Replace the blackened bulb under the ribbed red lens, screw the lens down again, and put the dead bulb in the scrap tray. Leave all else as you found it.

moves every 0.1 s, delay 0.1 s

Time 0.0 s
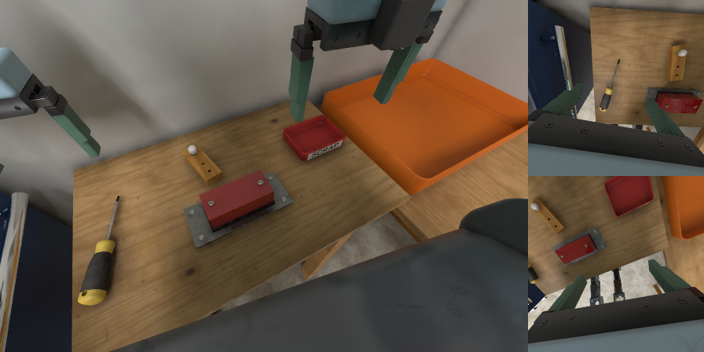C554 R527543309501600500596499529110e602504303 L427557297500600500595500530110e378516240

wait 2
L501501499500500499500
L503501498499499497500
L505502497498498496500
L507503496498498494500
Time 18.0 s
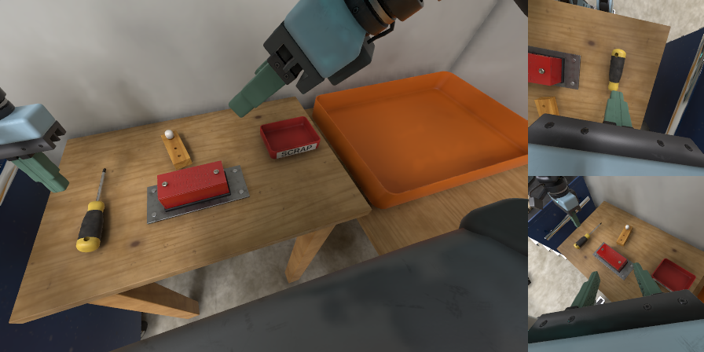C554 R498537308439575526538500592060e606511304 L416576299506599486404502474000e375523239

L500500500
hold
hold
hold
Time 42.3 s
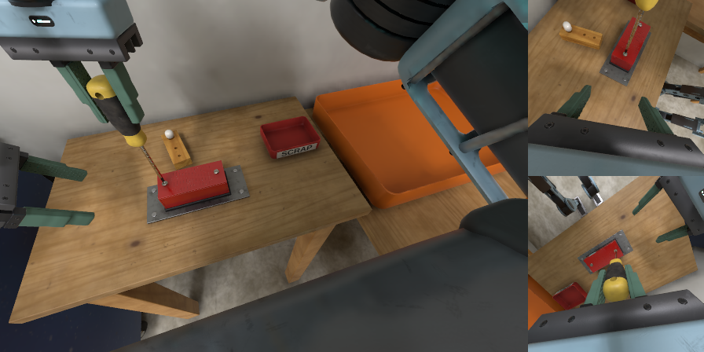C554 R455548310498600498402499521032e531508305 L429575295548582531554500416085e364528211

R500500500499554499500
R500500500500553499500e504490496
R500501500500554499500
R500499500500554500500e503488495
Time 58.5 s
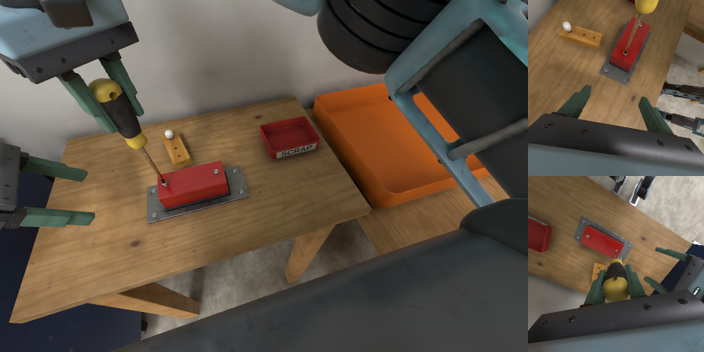C554 R455549309502600498447499415032e528513305 L429576295548582531554500416085e364528211

R500494500500522500500
R500497500500542500500e503493499
R500500500500552499500
R500500500499554499500
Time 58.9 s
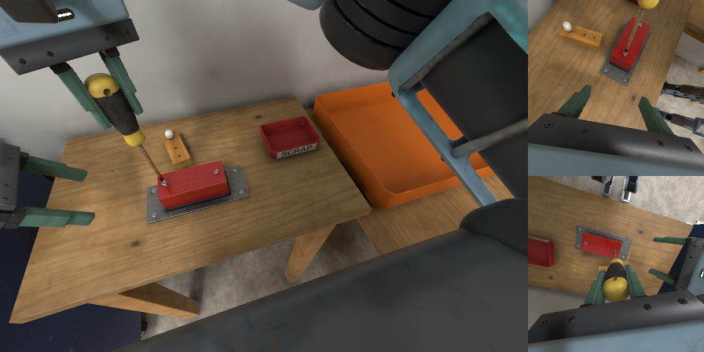C554 R455547309501600497417499445032e529510305 L430575295548582531554500416085e364528211

R500500500499553499500e505492499
R501500500500554499500
R500499500500554499500
R500500500500554499500e504491497
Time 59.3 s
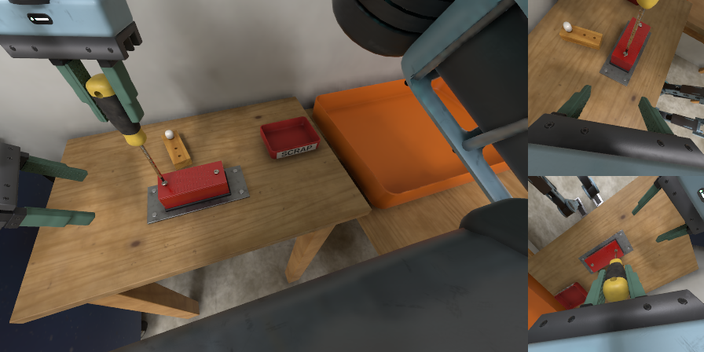C554 R455547309499600497403499523032e531508305 L429576295548582531554500416085e364528211

R500500500500554499500
R500499500500554500500e504488496
R500500500500554500500
R501500500500554499500
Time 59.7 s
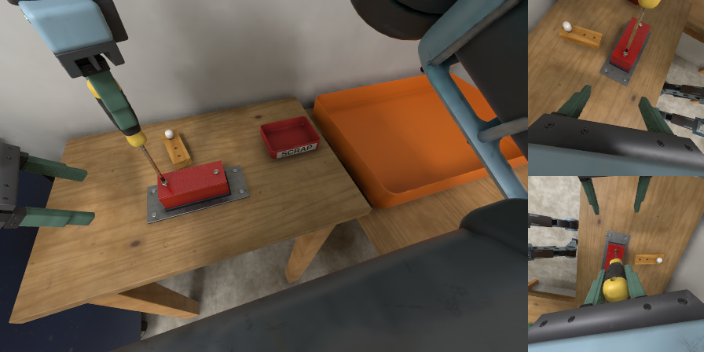C554 R455547310497600500450499586032e533503303 L430575295548582531554500416085e364528211

R500500500499554499500e500489494
R499500499499553499500
R499500499500554499500e498488491
R500500500500554499500
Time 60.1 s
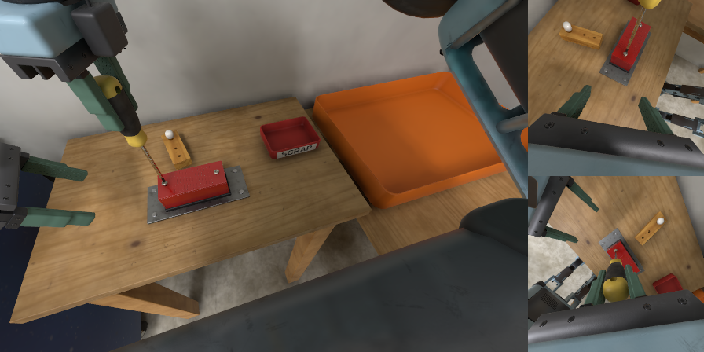C554 R455548309498600501528499596032e532499300 L429576295548582531554500416085e364528211

R500499500500554500500e498489491
R500500500500554499500
R500501500500553499500e495490490
R499500500500553499500
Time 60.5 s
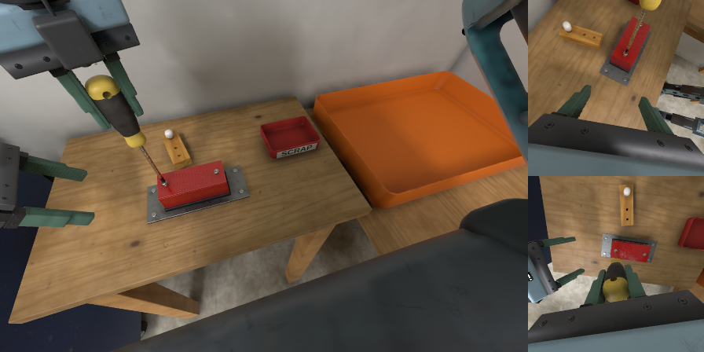C554 R455547309500600503589499545032e531494296 L430575295548582531554500416085e364528211

R500500500500553499500
R500500500500552499500
R500500500501551500500e498502501
R500500500501550500500
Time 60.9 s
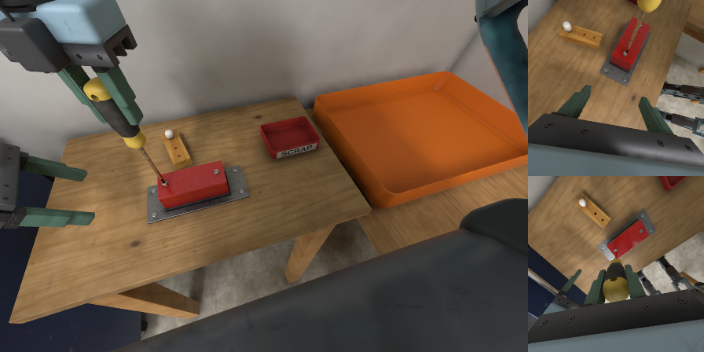C554 R455547310502600502595499468032e529493294 L429575295548582531554500416085e364528211

R500504501e499505504
R500507500500499500500e501510509
R500506500499474500500
R500505500499456501500
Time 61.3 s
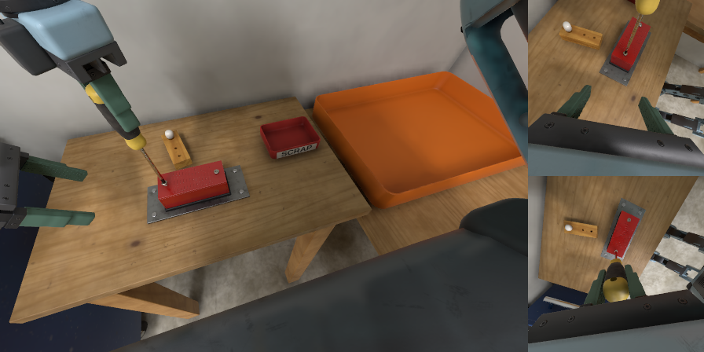C554 R455548310502600503584499446032e529496297 L429576295548582531554500416085e364528211

R500505500500448501500
R501505500500447501500e504510510
R500505500499447500500e503509507
R500504500500446500500e502509507
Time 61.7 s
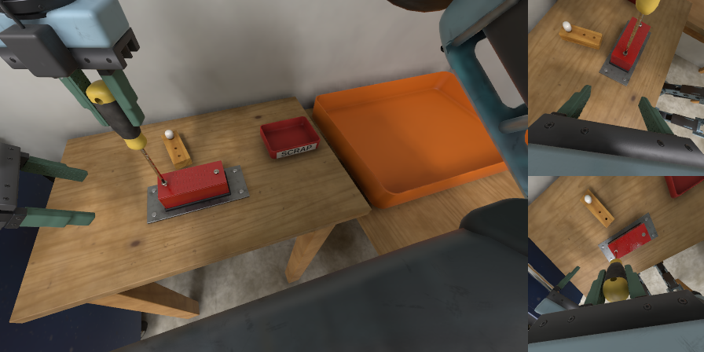C554 R455548310500600503599500517032e531500300 L429576295548582531554500416085e364528211

R500504500500446500500e503511508
R501504501500446500500e503513509
R501504501500446500500e502512508
R501504501500447500500e501508505
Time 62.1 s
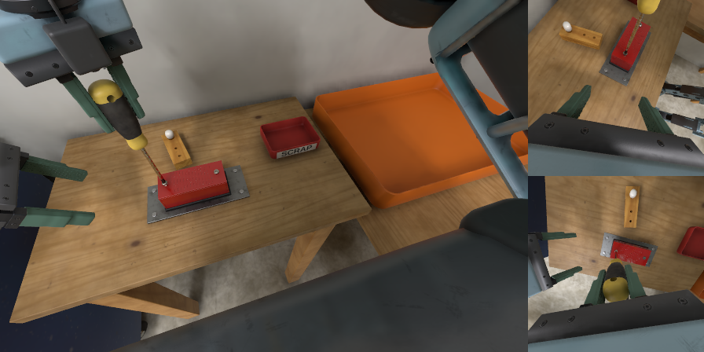C554 R455548310498600503556499583032e532504304 L429576295548582531554500416085e364528211

R500504501500447500500e500506503
R500504500500446500500e499509504
R500504500501446500500e499509504
R500504501501446500500e498510504
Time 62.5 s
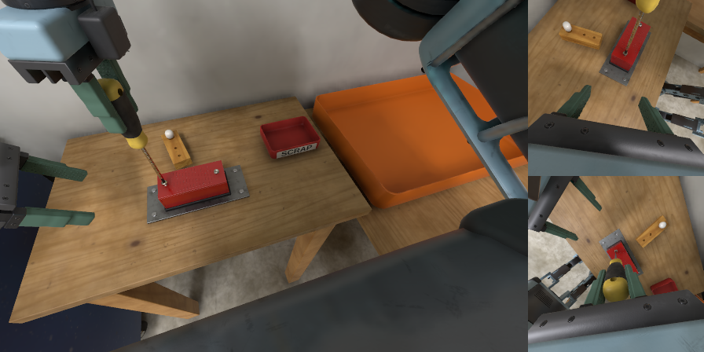C554 R455548309497600500481499598032e532507305 L429575295548582531554500416085e364528211

R500504501500447500500e498512504
R500503501500447500500e497509502
R500503501501446500500
R500503500501446501500
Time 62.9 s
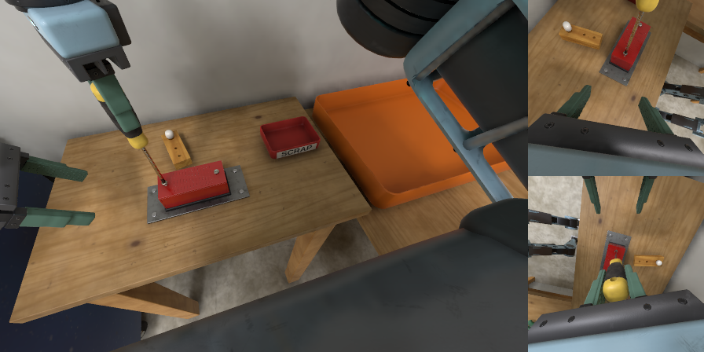C554 R455548310498600497417499556032e531510306 L429576295548582531554500416085e364528211

R500503500501446501500e497508502
R500503501501447501500
R500503501500447500500
R500503500500446500500e496505499
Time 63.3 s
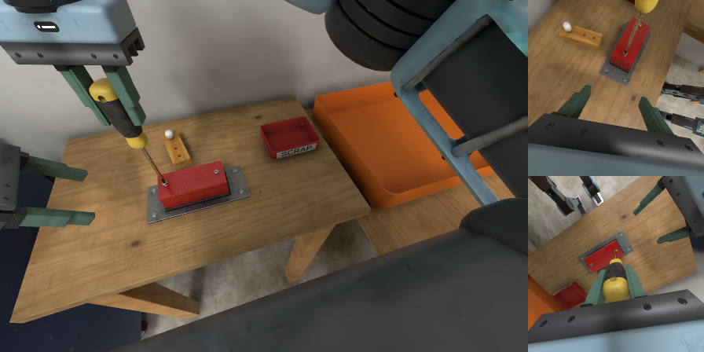C554 R455549310500600497402499480032e529514306 L429576295548582531554500416085e364528211

R500503500501446501500
R500503499501448501500e498498499
R499504500500465500500e499493497
R499504500500485500500e500497499
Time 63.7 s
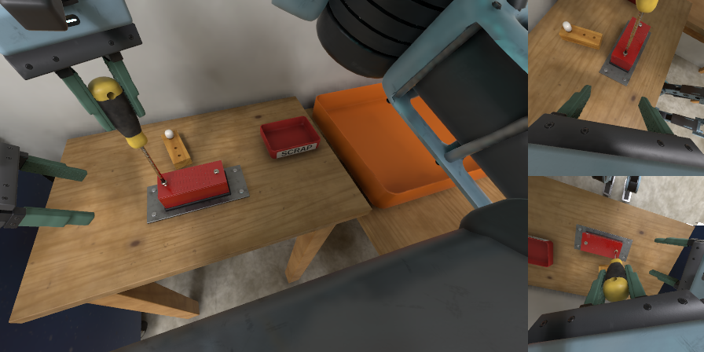C554 R455549309502600498442499419032e528513305 L429575295548582531554500416085e364528211

hold
hold
R500499500
R500495500499503500500
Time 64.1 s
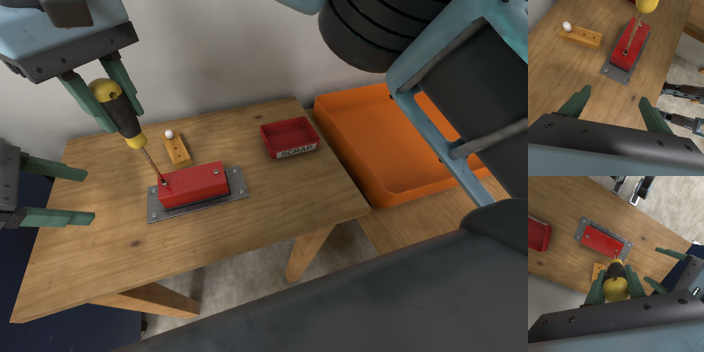C554 R455549309502600498447499415032e528513305 L429576295548582531554500416085e364528211

R500494500500522499500
R500497500500542499500e502493498
R500500500500551499500
R500500501500554500500e505493500
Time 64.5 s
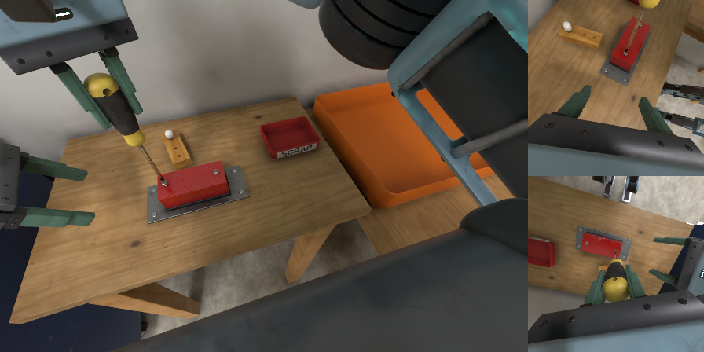C554 R455547309501600497417500445032e529510305 L430575295548582531554500416085e364528211

R500500500500554500500
R500499500500554499500e505491498
R500500500499554499500
R500500500500554499500
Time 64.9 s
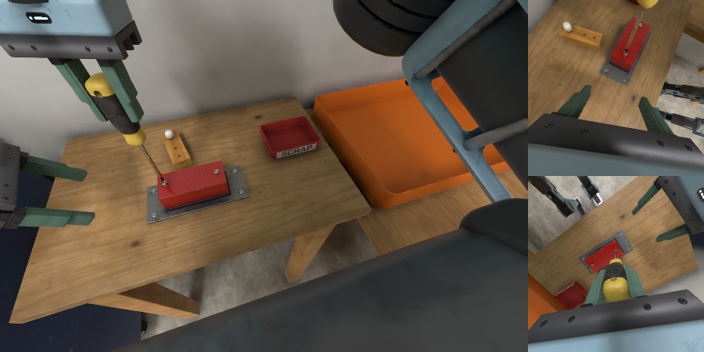C554 R455547310499600498403499523032e531507304 L429576295548582531554500416085e364528211

R501500500500554499500e504490497
R500499500500554500500
R500499500500553500500e503488495
R500501499499554499500
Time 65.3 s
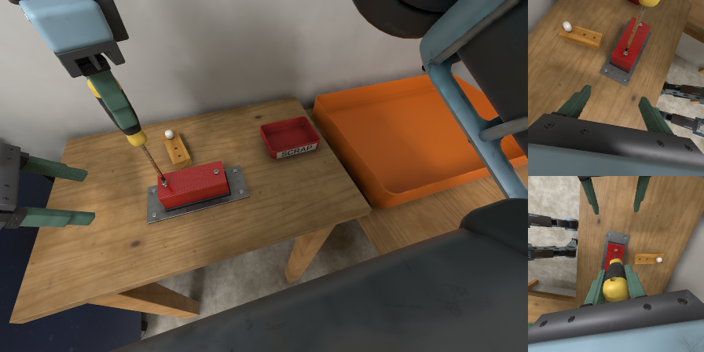C554 R455547310497600500450499587032e533503303 L429576295548582531554500416085e364528211

R500500499499554499500e500488493
R500500500500554499500
R500499500500554499500
R500500499500554499500e498489491
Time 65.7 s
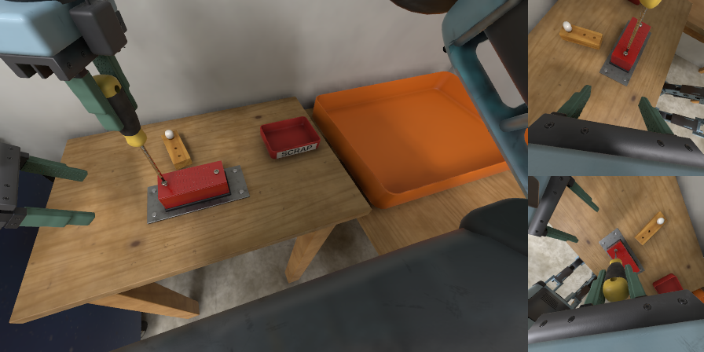C554 R455547310498600502538499593032e532498300 L429576295548582531554500416085e364528211

R499500500500554499500
R499500500500554499500e496490490
R500501500500553500500
R500500500500554500500e496489489
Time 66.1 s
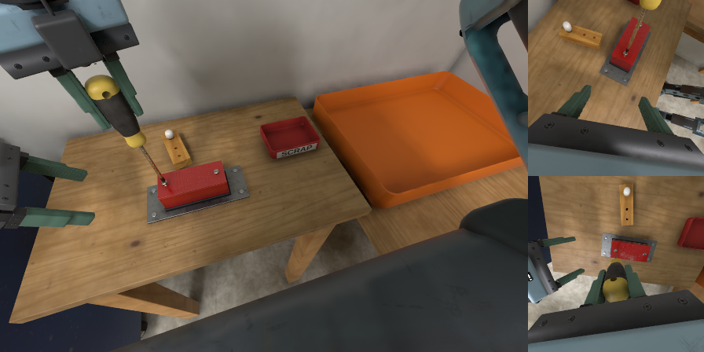C554 R455547309500600503589499545032e531494296 L430575295548582531554500416085e364528211

R500500500500553499500
R499499500500552499500e496499497
R499500500500551499500e498505503
R500501501500549500500
